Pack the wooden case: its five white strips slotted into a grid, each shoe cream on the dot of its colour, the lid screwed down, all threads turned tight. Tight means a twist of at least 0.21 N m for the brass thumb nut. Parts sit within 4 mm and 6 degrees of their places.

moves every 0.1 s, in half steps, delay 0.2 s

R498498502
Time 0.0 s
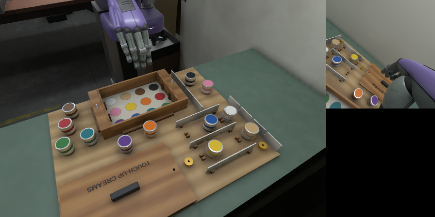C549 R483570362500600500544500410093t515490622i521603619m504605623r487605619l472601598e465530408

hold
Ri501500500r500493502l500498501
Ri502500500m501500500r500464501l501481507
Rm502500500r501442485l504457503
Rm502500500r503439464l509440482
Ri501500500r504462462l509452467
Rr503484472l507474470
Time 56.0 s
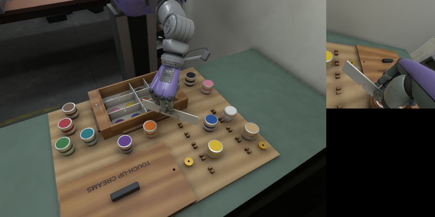C549 R499611350500600500455500411000t515541622i524555621m507554623r492528566l483531558e502559401

R402500557500546500500
R404500555500546500500
R406502556502546502500
R408502554502546502500
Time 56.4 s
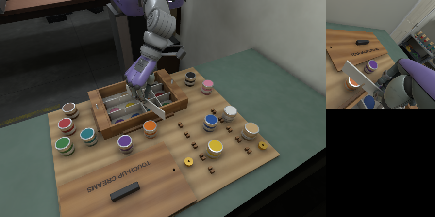C549 R479612362501600499428500431000t515541622i524555621m507554623r492528566l483531558e492559409

R419500547502540502500
R439500537500530502500
R462500521500518502500
hold
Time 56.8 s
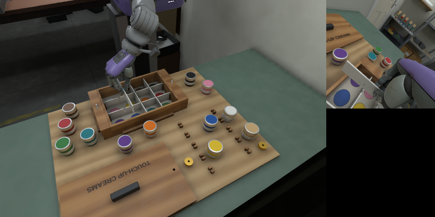C549 R462612372501600499411500454000t515541622i524555621m507554623r492528566l483531558e483559413

R496500501
hold
Rt500508497i499497499m499494497r500501498
R498506502500498500500
R499514504496496501500
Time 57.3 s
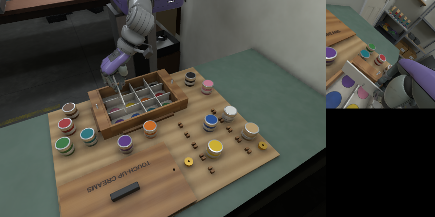C549 R460612373500600500410500457000t515541622i524555621m507554623r492528566l483531558e482559413

R499520504494492499500
R499522504494492499500
R498520502494494499500
R500518500
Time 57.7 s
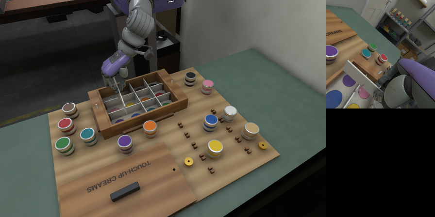C549 R460615374500600497412499453000t515541622i524556621m507554623r492529565l483531558e481562416

R498514502
R497510505
R497510505
R500512502502500502500
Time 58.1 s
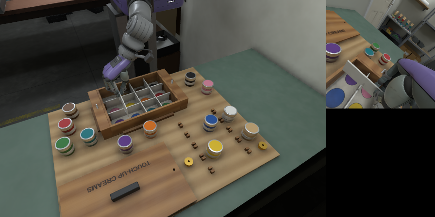C549 R460619374500600495412498452000t515541622i524556621m507554623r492529565l483531558e481565418

R500510500504500501500
R500504498504500501500
R500500498507500503500
R502500498507500503500
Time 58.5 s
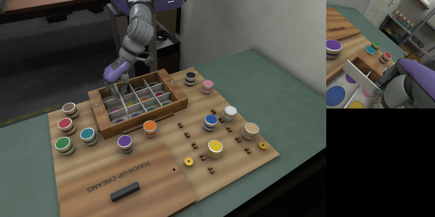C549 R460621374500600497412498452000t516541622i524556621m507554623r492529565l483531558e481567416

hold
R500500500502500502500
hold
hold
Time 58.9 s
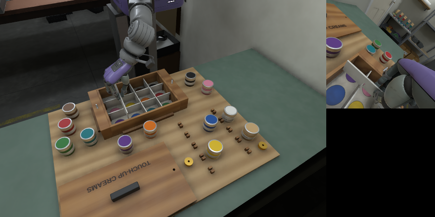C549 R460622373498600500412499452000t516541622i524556621m507554623r492529565l483531558e482567414

R498500502498498498500t499509497i499495499m499493497
R498502502t500515494i499492498m499490495
R498502502498496498500t501518492i498491497m499489494
R498504500497496497500t501519491l501500500
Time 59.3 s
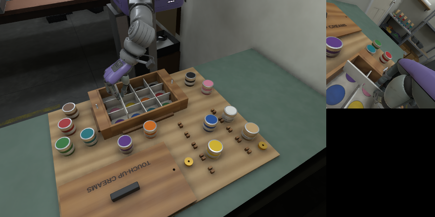C549 R460622373498600500413498451000t516541622i524555621m506554623r492529565l483531558e482567415

R498510502r499500498
R498518502500498500500
R500524500500498500500
R500528500
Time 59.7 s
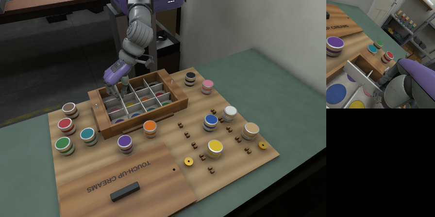C549 R460624374500600499414499449000t516541622i523555621m507553622r492529565l483531557e481569416

R500532500
R500532500
R500526500t500518492r500500498
R498520502t500514494i499494498m498492496r500500499
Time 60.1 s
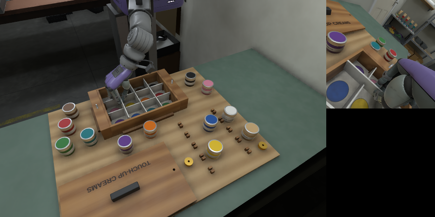C549 R460630373500600499414499449000t516541622i523555621m507553622r492529565l483531557e481574416

R498512502t500505499i500498500m499497499l501500500
Rt500499500i500501500m501500500r499500500l500500501
R500504500m501501500r499500500l500500501
Rt500499499i500501500l500500501
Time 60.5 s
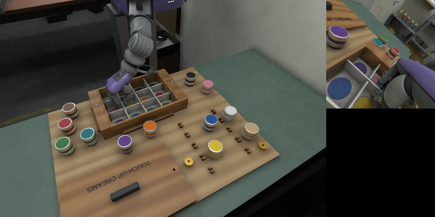C549 R460633374500600499414499449000t516540622i524555621m506554623r492529564l483531557e481576416

Ri500501500m500501499l501500500
Rt500498500i500503501m500503500
Rt500495500i500505501m500507500r500500503l501500504
Rm499506500r500501507l500500504
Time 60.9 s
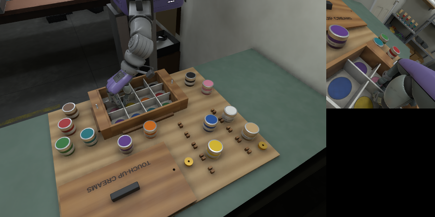C549 R460634373500600499414499449002t516539622i524557622m507555622r492529565l482531557e481577416

Rm499503500r500501505l500501509
R498490500r500501503l500500505
R498474500r500501503l500500503
R500454502r500501503l500501502
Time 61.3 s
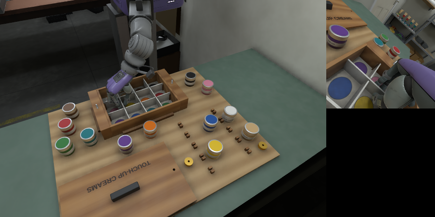C549 R460633373500600499414499449012t516534622i524561623m506561622r492529571l482531563e481576416

R500436502r500501503l500501502
R500436500t499500500r500501503l500501502
R498450500r500501503l500501505
R498470500
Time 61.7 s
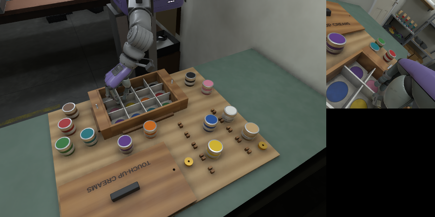C549 R460623374500600499414499449012t516534622i524561623m506561623r492531575l482532566e481566416

R500486500
hold
hold
hold
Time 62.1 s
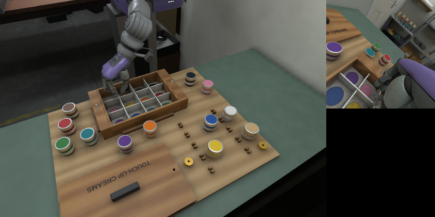C549 R460617373500600499414499449012t515534622i524561623m506561623r492532578l482532570e481563416

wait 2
Rt500496501i500506501m500498499
Rt500483503i499520501m499491494
Rt500468502i496532498m499480479
Rt501464499i493534495m499479471
Rt501474498i494523495m501486472
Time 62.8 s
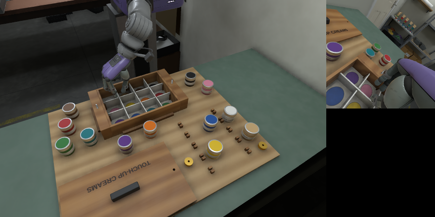C549 R460617373500600499414499449025t515524624i523574624m506555619r492532578l482532570e481563416

Rt500484497i496511496
Rt500493499
hold
R502500502t500501500i499499501
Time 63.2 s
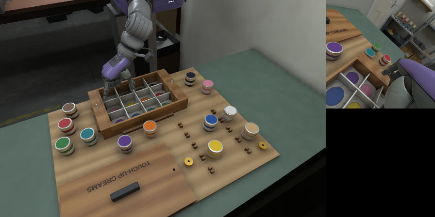C549 R460617373500600499414499449063t515492622i516603619m506537588r492532578l482532570e481563416

R519500496500498500500t500505500i500496502
R542498488t500509500i500493503
R570498482500496500500t500510500i500491503
R591500477500494500500t499510499i499490502
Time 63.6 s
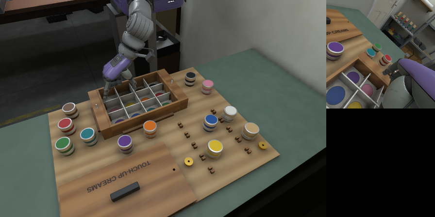C549 R463617373500600499415499448060t515493622i516601620m506537587r492532578l482532570e484563415

R600500473500494500500t499510500i499490502
R600498473500494500500t500511500i500490502
R600498473500494498500t500503500i500498500m500499499
R600498473502494498500t500496500i500499500
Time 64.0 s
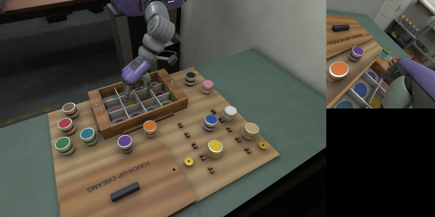C549 R482617367499600499417499445042t515506622i515588622m506537587r492532578l482532570e501564410

R600498473502494498500t500497500i500498500
R600498473500494498500t500501500
R600498473500494498500t500504500m500501501
R600498473500494500500t500505500
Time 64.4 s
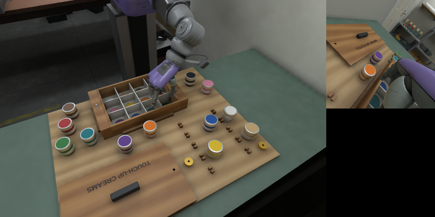C549 R505617361499600499419499441039t515506622i515585623m506536586r492532578l482532570e519564403

R600500473500494500500t500504500i500494501m500501500
R600500473500494498500t501510499i501487500m500499496r500499496l501499498
R599498473500494498500t500499500i500501500m500499500r499500500l500500501
R599498473502494498500t500499500i499502500m500500501l500500501
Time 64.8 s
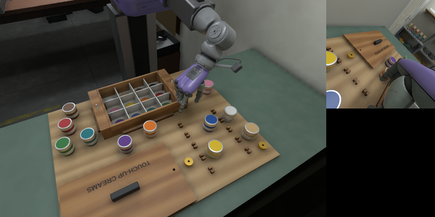C549 R527617355499600499422499438032t515511622i516581623m506537587r492532578l482532570e538564397

R600498473502494498500i499508500
R599498473500494498500
R599498473i500502500
R599500473500494500500
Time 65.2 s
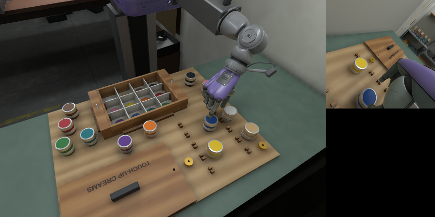C549 R549617348500600500424500435032t515512622i515582623m506536587r491532578l481532570e557564390

R593508475500494500500
R581520477500494498500
R552530486
R518534496
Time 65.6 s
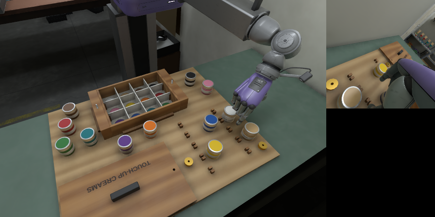C549 R570619342499600500427499432033t515512622i515583623m506536587r491532578l481532570e575567384

R502522502
R498506500
hold
hold
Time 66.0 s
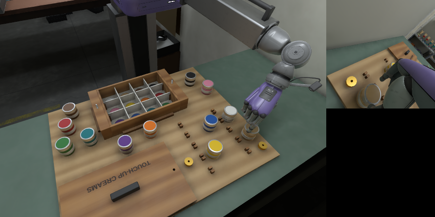C549 R575625341500600500428500431033t515512622i515583623m506536587r491532578l481532570e578571383

hold
hold
hold
R496496501
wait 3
R498510500
R498522500t500502500
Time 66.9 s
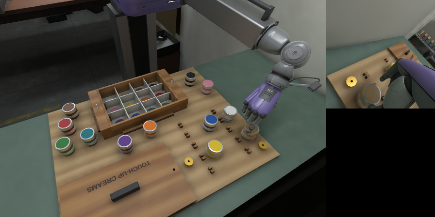C549 R575625341500600500428500431033t515512622i515583623m506536587r491532578l481532570e577571383

R498528500t500504500i500497500
R498524502
R498512502i500497500
R498502500t500502500m500500499
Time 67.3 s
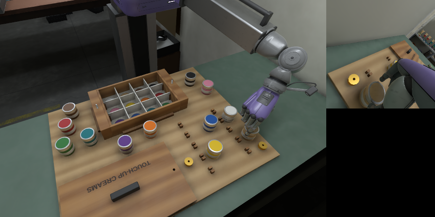C549 R575631341500600500428500431028t515515622i515580623m506536587r491532578l481532570e577576383

Rt500507499i500494500m500498496r501499496l501500497
Rt500499500i500499500m500500501r501500500l501500501
Rt500497500i500497500m500500501
Rt500501500i500499500r500500501l500500502
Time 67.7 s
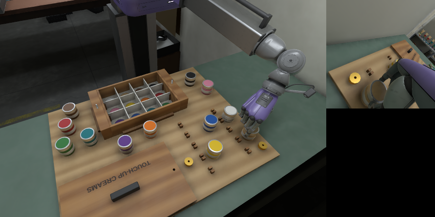C549 R575631341500600500428500431024t515518622i515577623m506535585r492531577l482532569e577576383

Rt500507499i500493500m500499497r500499497l501500498
Rt501512498i501489499m500498496r500499496l502499496
Rm500498496r500499496
R498494500t501515497i501485498m500498496r500499496l502499496
R498490500i501486498m500498496r500499496l501499496
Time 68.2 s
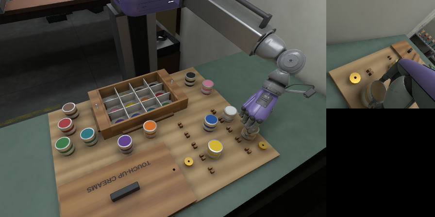C549 R575631341500600500428500431022t515518622i516575623m506535583r492531576l483531567e577576383

R498470500m500499496r500499496l501499496
R496444501m500499496r500499496l501499496
R493416504500502500500m500499496r500499496l501500497
R483402508500504500500m500499496r500499496
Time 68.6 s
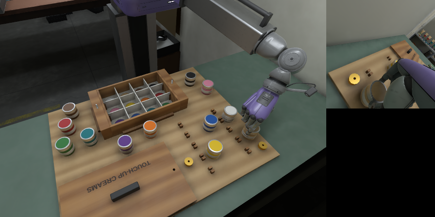C549 R575627341500600500428500431021t515518622i515575623m507533579r492529571l484530563e577571383

R452420521500512500500m500499496r500499496l500501498
R420450535500522500500
R399478542500528500500m500500497r500500496l500501499
R393494545500528500500
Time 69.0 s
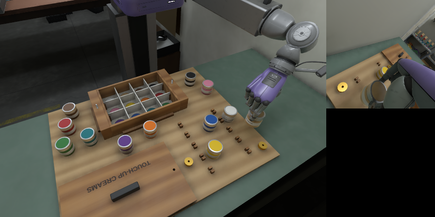C549 R568610344500600500423500436020t515518622i515575623m507532574r492528568l483530559e570557386

R391500545500530500500m500501498l500501499
R392500547500530502500
R392502547502530502500m500501498r499500497
R392500547502530502500
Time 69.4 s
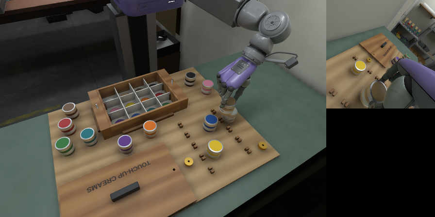C549 R546608354501600499411500454020t515518622i515575623m507532571r492528565l483531557e553556392

R391500545500528500500
R391500545500530500500
R392500547500530502500
R394500547500530502500
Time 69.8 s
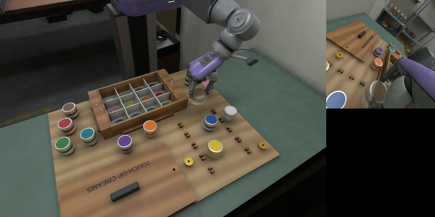C549 R523609364501600499404501473021t515518622i515575623m507533570r492528564l483531557e535556398

R393500545500530502500
R391500545502530502500
R391500545502528502500
R392500547500530502500
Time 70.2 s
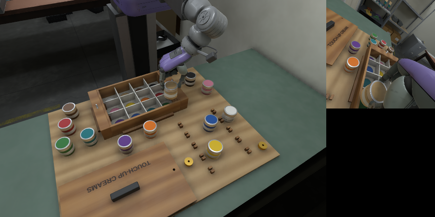C549 R501609374500600500400500495021t515518622i515575623m507533570r492528564l483531557e517556403

R394500547500530500500
R393500545500528500500
R393504545500528502500
R403508543500528502500
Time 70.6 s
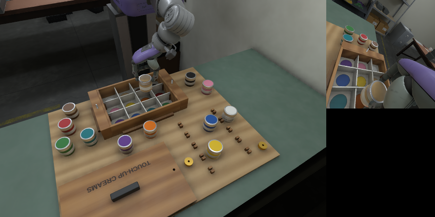C549 R478609384501600500401501517021t515518622i515575623m507533570r492528564l483531557e498556408

R435522529500520502500
R465534516
R487524505
R496508501
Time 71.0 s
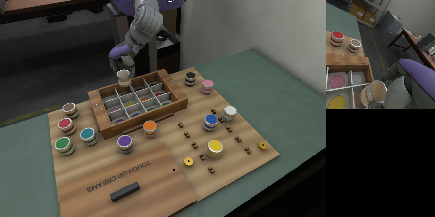C549 R461613391501600499406501533021t515518622i515575623m507533570r492528564l483531557e485560411

R500500500500502500500
hold
R500498500500500500500
hold
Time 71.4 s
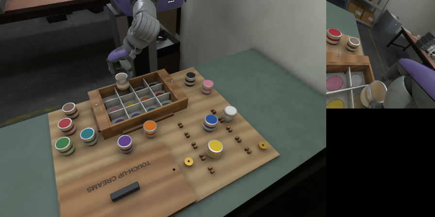C549 R460615392500600500406500534021t515518622i515575623m507533570r492528564l483531557e485561411

hold
hold
R500500502
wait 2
R500498500
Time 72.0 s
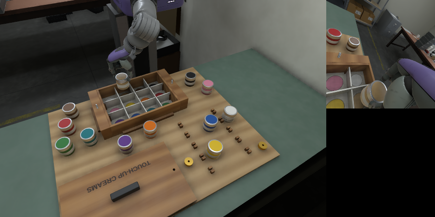C549 R460615392500600500406500533021t515518622i515575623m507533570r492528564l483531557e485561411

hold
R500510500
R500532500
R500548500
R500556500
